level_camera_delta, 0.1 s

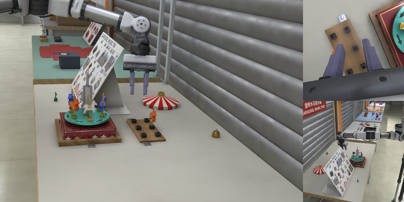R -18 356 1173, 3 91 -41, -100 -1 -9, 32. Base. Camera 509, 2 31 95, 100 -7 0

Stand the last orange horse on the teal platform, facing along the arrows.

R534520537499483500500 B500500500
